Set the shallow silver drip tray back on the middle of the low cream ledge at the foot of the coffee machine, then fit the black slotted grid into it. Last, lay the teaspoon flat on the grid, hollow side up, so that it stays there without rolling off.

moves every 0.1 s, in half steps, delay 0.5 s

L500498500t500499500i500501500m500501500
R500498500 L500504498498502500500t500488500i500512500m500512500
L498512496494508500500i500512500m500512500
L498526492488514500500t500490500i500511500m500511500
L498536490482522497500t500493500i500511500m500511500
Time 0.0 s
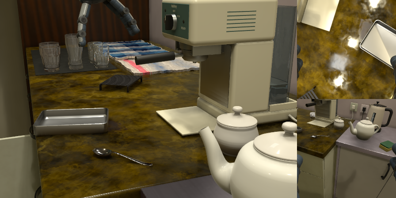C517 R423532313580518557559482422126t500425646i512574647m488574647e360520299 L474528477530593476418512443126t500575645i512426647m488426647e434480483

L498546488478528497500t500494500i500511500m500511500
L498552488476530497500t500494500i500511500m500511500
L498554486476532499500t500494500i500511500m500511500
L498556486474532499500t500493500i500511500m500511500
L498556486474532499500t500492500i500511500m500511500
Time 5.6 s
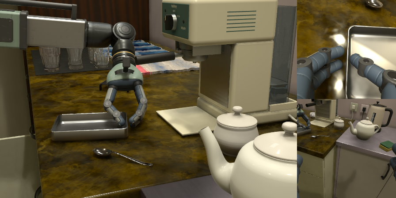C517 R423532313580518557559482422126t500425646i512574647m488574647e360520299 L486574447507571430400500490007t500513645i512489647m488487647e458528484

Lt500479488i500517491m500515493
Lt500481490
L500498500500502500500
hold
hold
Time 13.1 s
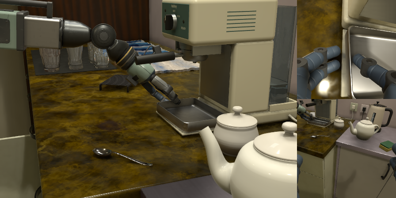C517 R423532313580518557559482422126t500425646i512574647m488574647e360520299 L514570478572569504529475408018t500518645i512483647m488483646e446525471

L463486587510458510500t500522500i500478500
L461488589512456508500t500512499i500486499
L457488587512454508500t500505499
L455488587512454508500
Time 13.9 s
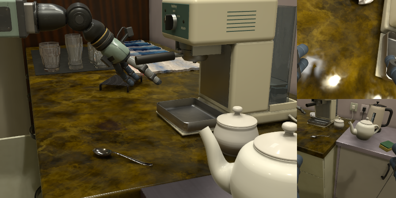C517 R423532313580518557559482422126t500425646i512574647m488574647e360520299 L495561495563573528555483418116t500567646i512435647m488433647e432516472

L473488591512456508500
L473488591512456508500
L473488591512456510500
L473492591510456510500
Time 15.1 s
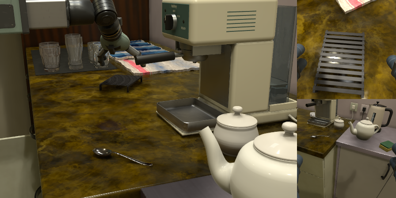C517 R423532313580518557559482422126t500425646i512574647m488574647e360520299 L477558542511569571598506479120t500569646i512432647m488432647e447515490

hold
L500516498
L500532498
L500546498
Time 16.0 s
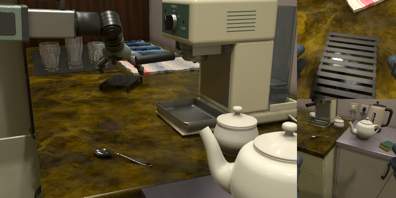C517 R423532313580518557559482422126t500425646i512574647m488574647e360520299 L476567548506568573598508484120t500569646i512432647m488432647e449523494

Lt500488500i500512500m500512500
Lt500489500i500511500m500511500
Lt500498500i500501500m500501500
Lt500495501i500503501m500503501
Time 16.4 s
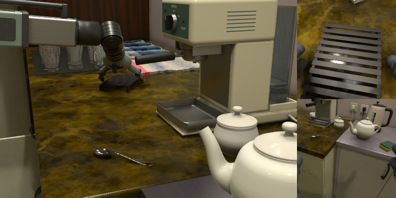C517 R423532313580518557559482422126t500425646i512574647m488574647e360520299 L476573548506568573598508484120t500569646i512432647m488432647e449528494

Lt500489502i500507502m500508502
Lt500486501i500511501m500511501
Lt500487500i500510500m500513501
Lt500488500m500515501
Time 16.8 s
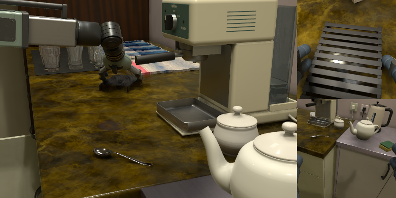C517 R423532313580518557559482422126t500425646i512574647m488574647e360520299 L476573548506568573598508484101t500560646i512442647m488442647e449528494

Lt500489500i500505500m500517501
Lt500491499i500502499m500514500
Lt500494499i500499499m500511500
Lt500497500i500495500m500508501
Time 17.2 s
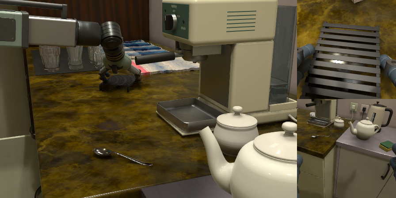C517 R423532313580518557559482422126t500425646i512574647m488574647e360520299 L476573548506568573598508484094t500556647i512448648m488441647e449528494

L500498496500504500500t500499500i500494500m500506501
L502498490500510500500t500499500i500494500m500505501
L505498482500520500500t500499500
L507498474500532500500t500499500m500504500
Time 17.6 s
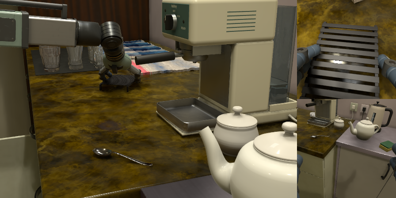C517 R423532313580518557559482422126t500425646i512574647m488574647e360520299 L476573548506568573598508484088t500554646i512455648m488442647e449528494

L509498468500540500500i500498499
L509498464500546500500t500499500
L511498464500548498500i500498500
L511498464500548498500m500503500
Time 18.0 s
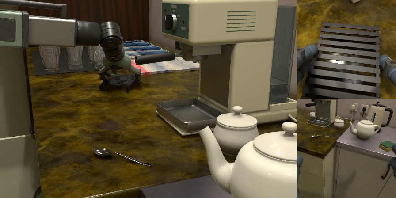C517 R423532313580518557559482422126t500425646i512574647m488574647e360520299 L476573547508568573598508482093t500556645i512450647m488442647e449528493

L511496464500548500500
L511496464500546500500
L511496464500546500500
L511498464500548500500m500503501
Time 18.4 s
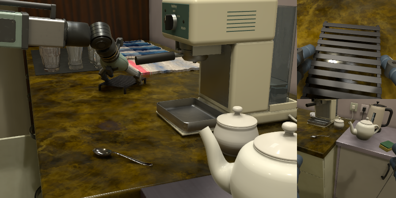C517 R423532313580518557559482422126t500425646i512574647m488574647e360520299 L478573542523568570592508462096t500557645i512447647m488442646e442528490

L511498466500548500500
L511498466500548500500
L511498466500548500500t500497501i500501500m500504501
L511498464500548498500t500496501i500502500m500505501
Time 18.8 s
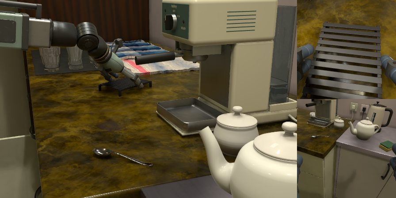C517 R423532313580518557559482422126t500425646i512574647m488574647e360520299 L481573536541568561578508438097t500558645i512445647m488442646e433528489

L511498466500548498500t500495501m500506501
L513498466500548498500t500495500i500502500
L513498466500548496500
L513498466502548492500
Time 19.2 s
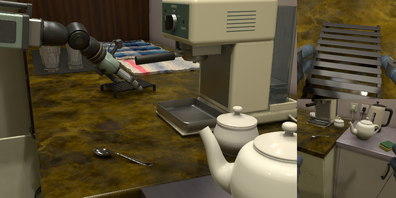C517 R423532313580518557559482422126t500425646i512574647m488574647e360520299 L483573530556568547558508419097t500558645i512445647m488442646e427527490

L511498466502546488500t500497500m500505500
L511498466503544484500t500498500i500499500m500504500
L509498468501542480500
L509500470501542476500t500498501
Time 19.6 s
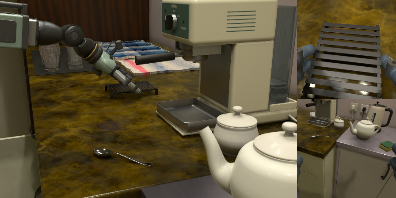C517 R423532313580518557559482422126t500425646i512574647m488574647e360520299 L485573524567568530533508406095t500557646i512447647m488442647e423528494

L509500472499542474500i500499500m500503501
L511500472499542474500
L511500474497540474500t500498500i500499500
L511498474495540474500
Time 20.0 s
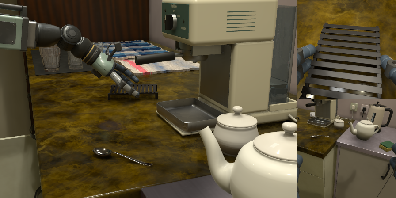C517 R423532313580518557559482422126t500425646i512574647m488574647e360520299 L488573518576564511508508401095t500557645i512448647m488442646e420530498

L509498474495540474500m500505500
L511498472493542476500t500497500
L513500472493542480500i500501500
L515500470493544484500
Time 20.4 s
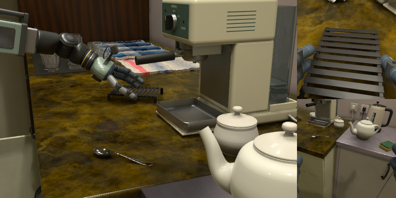C517 R423532313580518557559482422126t500425646i512574647m488574647e360520299 L489573512585552491484508402096t500557646i512447647m488442646e418535503

L517494471494544488500i500500499m500503501
L519482469494546492500i500499500
L527462465496548494500t500498501
L537444455498548498500
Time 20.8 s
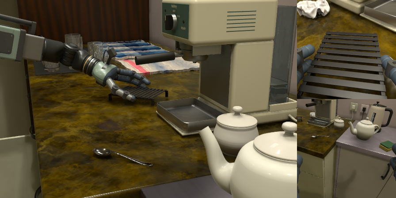C517 R423532313580518557559482422126t500425646i512574647m488574647e360520299 L491573507587539469463509408096t500558645i512446647m488443646e420542511

L550440444500546498500
L560454432500546500500t500497500i500501500m500504500
R500500498 L560472432500540500500t500495500i500502500m500505500
L552488442500532500500
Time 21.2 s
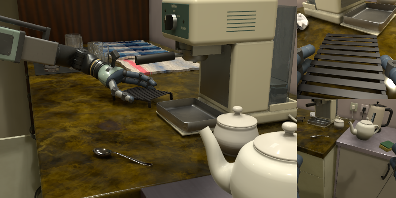C517 R423532313580518557559482422126t500425646i512574647m488574647e360520299 L494572502579530446441510420096t500557645i512447646m488442646e428546519

L535494459500520500500
L519496477t500497500m500504501
L506498490t500498500i500499500
Lt500499500
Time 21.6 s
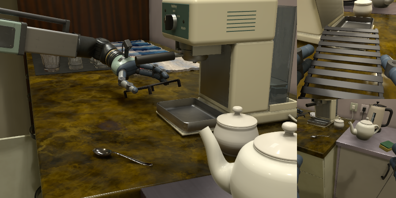C517 R423532313580518557559482422126t500425646i512574647m488574647e360520299 L501564492561529426422510439097t500558646i512446647m488442646e444540523

hold
Lm500503500
L498498502i500499500
L491504518498500498500
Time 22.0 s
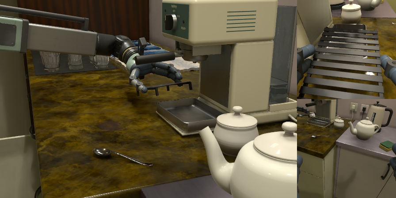C517 R423532313580518557559482422126t500425646i512574647m488574647e360520299 L508562484549529418413510451095t500557645i512447647m488442646e457539521

L483512535
L474522555496500498500
L468528565494500498500
L472534557494500498500
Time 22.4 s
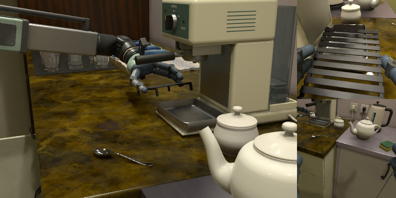C517 R423532313580518557559482422126t500425646i512574647m488574647e360520299 L508562484549529418413510451096t500558645i512447647m488442646e457539521

L481536539494502496500
L491536522
L496534510496500498500
L498524502
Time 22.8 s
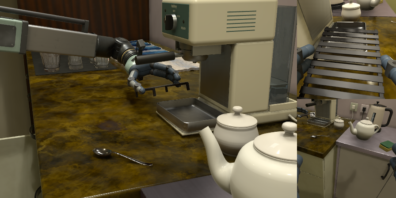C517 R423532313580518557559482422126t500425646i512574647m488574647e360520299 L506564489550528418413510451096t500558645i512446647m488442646e455542525

hold
hold
Lt500497501m500504501
Lt500492501i500504500m500508501
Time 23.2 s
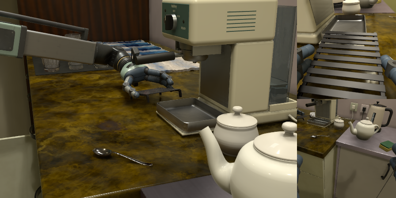C517 R423532313580518557559482422126t500425646i512574647m488574647e360520299 L502570497550524417413510451096t500558645i512446647m488442646e453549533

L500498500t500486501i500509501m500513502
Lt500482500i500512500m500517501
L500496500i500509500
L500482498t500483500i500507500m500519501
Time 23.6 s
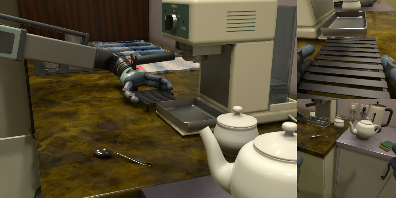C517 R423532313580518557560482422126t500425646i512574647m488574647e360520299 L502573497550523416413510451097t500558645i512446647m488442646e453552533

L500464496502500500500t500483500i500505500m500521501
L502446494504500502500t500485500i500503500m500518501
L504440488t500489500i500499500m500516501
L517450473t500492500i500495500m500513501
